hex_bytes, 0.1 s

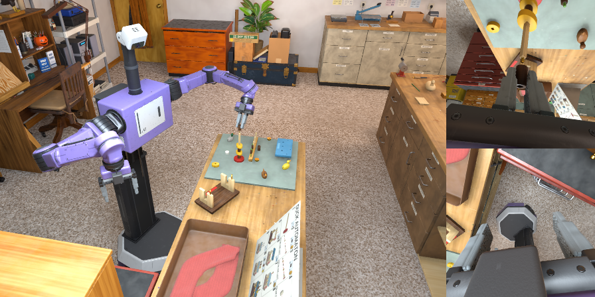R -372 797 899, 0 100 0, -91 0 -40, 94. L 84 896 1548, -26 81 -53, 89 0 -45, 17. Base. Camera 1130, 0 56 83, 100 1 0

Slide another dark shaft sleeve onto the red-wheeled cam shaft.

8008008008008008000008238008327F78007F5FFF800800800
